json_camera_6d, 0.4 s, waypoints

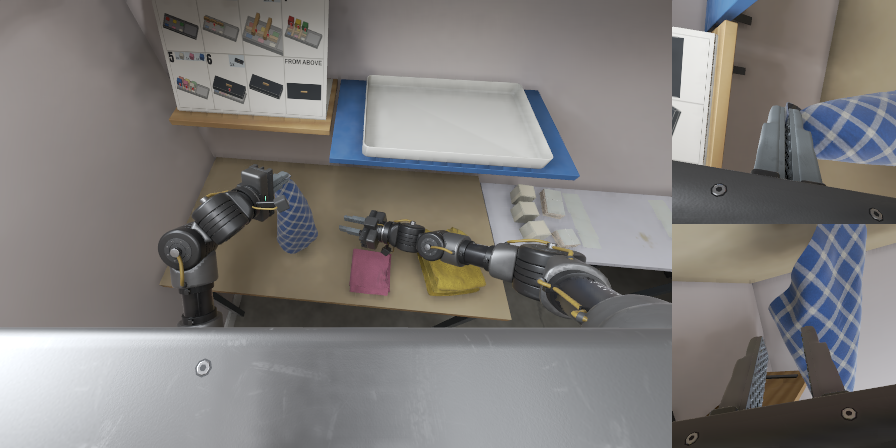R 31 -1 824, -87 -19 45, -40 80 -45, 30. L -131 -114 633, 38 -50 78, -10 81 57, 2. Base. Head 0 60. Camera 1620, 0 -50 -87
{"right": {"position": [0.031, -0.001, 0.824], "rotation": [0.273, 0.571, 0.774, -0.405, 0.798, -0.446], "gripper": 0.030}, "left": {"position": [-0.131, -0.114, 0.633], "rotation": [0.919, 0.296, -0.260, -0.100, 0.813, 0.574], "gripper": 0.002}, "base": [0.000, 0.000, 0.000], "head": [0.001, 1.048]}

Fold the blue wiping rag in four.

{"right": {"position": [0.032, -0.010, 0.828], "rotation": [0.277, 0.554, 0.785, -0.376, 0.814, -0.442], "gripper": 0.030}, "left": {"position": [-0.132, -0.114, 0.631], "rotation": [0.914, 0.336, -0.227, -0.147, 0.797, 0.585], "gripper": 0.005}, "base": [0.000, 0.000, 0.000], "head": [0.001, 1.047]}
